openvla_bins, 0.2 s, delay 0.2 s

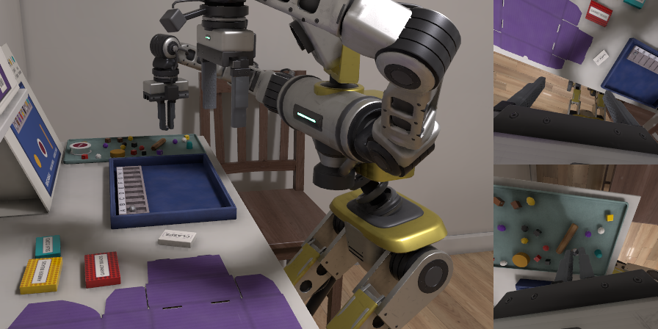R -216 -107 1485, -3 94 34, 84 -16 52, 12. L -36 -83 829, -2 94 33, -40 -31 86, 110. Base. Camera 456, 2 -94 -33

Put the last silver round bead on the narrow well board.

129 140 93 128 104 120 0 128 128 128 128 128 128 255 128 128 128
